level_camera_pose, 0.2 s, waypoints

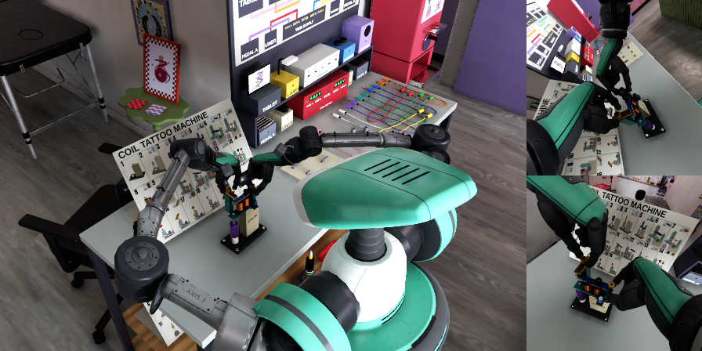R -28 890 993, -32 90 -30, -75 -4 66, 3, tips 15 34 124, 16 59 126, 7 44 63, -10 43 56, -22 42 51. L -95 848 950, 3 100 3, -60 4 -80, 4, tips 6 -34 125, 24 -61 125, 7 -44 71, -9 -40 65, -21 -40 57. Base. Camera 1950, 0 65 76, 100 0 0
R493722498468590470425496566003t500500500i500500500m500500500r500500500l500500500 L476712488503600503440504420004t500500500i500500500m500500500r500500500l500500500 B500500500

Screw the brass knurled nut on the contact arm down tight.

R493722498468590470425496566000t502517494i503482494r500499500 L476712487503600503440504420008t510502500i492497500m500500499l499500499
